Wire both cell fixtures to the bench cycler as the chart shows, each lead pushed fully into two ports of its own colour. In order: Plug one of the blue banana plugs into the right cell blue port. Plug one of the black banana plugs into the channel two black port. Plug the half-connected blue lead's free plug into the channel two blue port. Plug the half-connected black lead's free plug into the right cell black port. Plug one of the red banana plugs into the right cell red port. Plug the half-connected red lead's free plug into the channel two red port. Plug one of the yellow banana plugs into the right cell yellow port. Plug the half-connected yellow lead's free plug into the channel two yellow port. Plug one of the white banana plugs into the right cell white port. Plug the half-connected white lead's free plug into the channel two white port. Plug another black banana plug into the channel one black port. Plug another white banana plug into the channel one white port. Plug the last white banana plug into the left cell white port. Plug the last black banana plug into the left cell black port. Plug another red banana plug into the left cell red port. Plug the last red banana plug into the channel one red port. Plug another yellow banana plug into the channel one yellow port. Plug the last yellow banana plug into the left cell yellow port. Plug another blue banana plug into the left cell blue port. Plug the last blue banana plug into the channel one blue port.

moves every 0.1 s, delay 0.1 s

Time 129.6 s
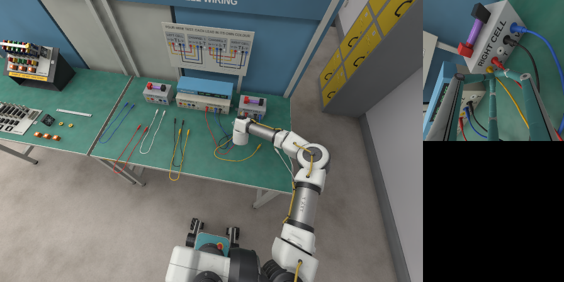C562 R544734420515554583490584447000t500499695i506501698m493502698e585643306

R499496497t500487504i506506501m494506501
R498493495t500487504i506506501m494506501
R497484489t500493502
R497477482500501500500e507483494
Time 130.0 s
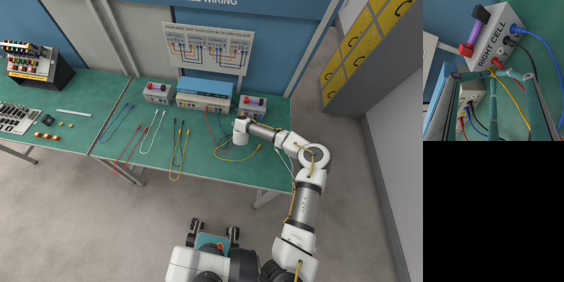C562 R544733419515554583490584447015t500485699i512507699m488507699e585643306

R502478471499505500500e509479492
R507487460499510500500
R514497451498515500500
R517502446498517500500e510497494
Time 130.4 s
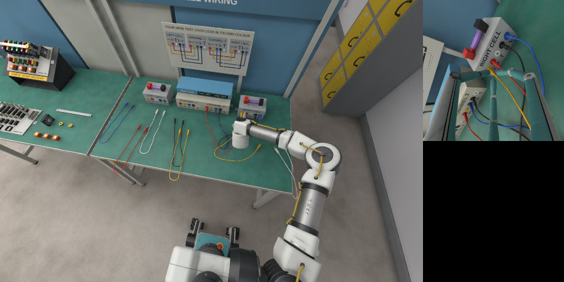C562 R545727411519555581487584447017t500485700i513508699m487508699e588636304

R518504443498518500500e508497495
R519505442498519500500e507498496
R519506443498519500500e506499497
R519506444498519500500e505503498
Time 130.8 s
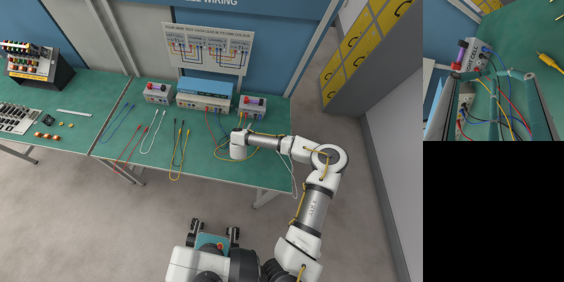C562 R554729390536557574475582449017t500485700i513508699m487508699e592635302

R518507446498519500500e504503499
R517510449499518500500e504507500
R515517457499513500500e502511501
R511522466
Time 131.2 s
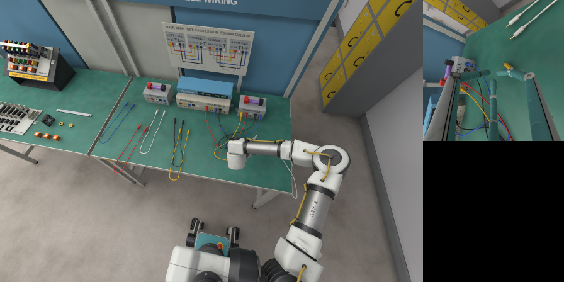C562 R561732371550558564464581454017t500485700i513508699m487508699e593636301

R506518479
hold
hold
hold
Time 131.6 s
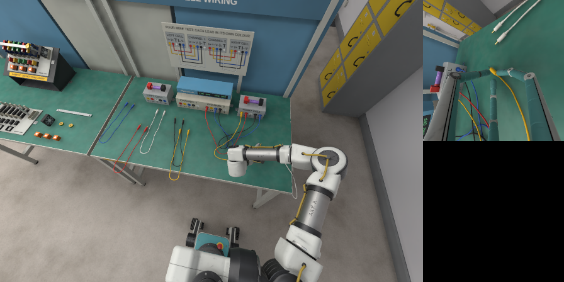C562 R564738365552559562462581455017t500485700i513508699m487508699e594639301

hold
R503506504500497500500
R506513509500494500500
R507517510500494500500
R505514508
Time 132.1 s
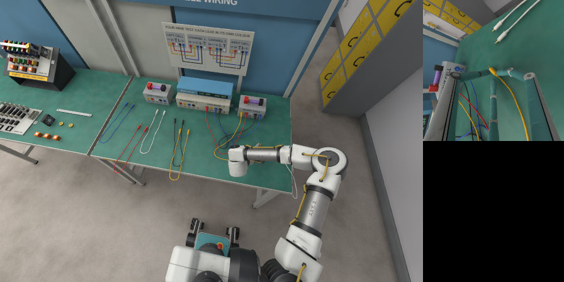C562 R565740366551559563463581454017t500485700i513508699m487508699e595640301

hold
R500503501
Ri501502501
Rm499502501
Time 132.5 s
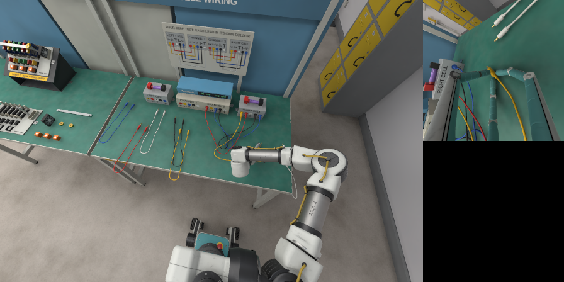C562 R566743369549559565465581453016t500485700i513506699m487506699e596642301

Ri501503501m499503501
Rt500503500i498502501m501502501
Rt500505500i496500501m503500501
Rm504500501
Rt500504499i496500499m504500499
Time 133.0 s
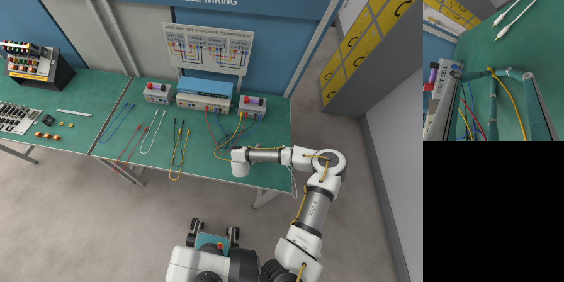C562 R566743369549559565465581453010t500489700i511504700m489504699e596643301

Rt500501500i499501500m501501500
Ri499502500m501502500
Rm501502501
hold
Ri498503501m501503501
hold
Ri498503500m502503500
R500499499i498503500m502503500
